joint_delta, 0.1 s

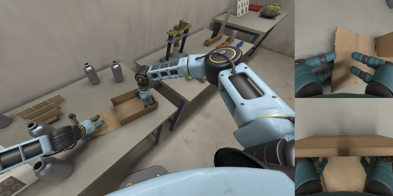R joints 92 24 -118 80 -83 64 42, 514 -117 16, 0 0 -100, -98 -21 0, 87, tips 19 -51 131, 19 51 131, -19 51 131, -19 -51 131. L joints 69 66 -105 128 -153 51 18, 440 181 14, 54 -19 -82, 26 -89 38, 29, tips 19 23 110, 19 -23 109, -19 -23 109, -19 22 109. Torso joints 660. Base. Camera 121 -18 573, 59 -18 -79, -28 -96 0

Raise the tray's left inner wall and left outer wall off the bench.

R488496495493495489497499t499500500i500498501m500500501r500503501 L479465530496488582614485t500500500i500505499m500500500r500500500 T499 B500500500
